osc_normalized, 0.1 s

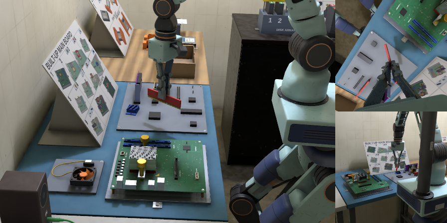R 453 -31 117, 0 0 -100, 54 84 0, 4. Base. Camera 344 1208 727, 7 -88 -48, -100 -9 3

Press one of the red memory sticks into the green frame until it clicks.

[0.023, 0.145, 0.000, -0.003, 0.002, 0.150, 1.00, 0.000, 0.000, 0.000]
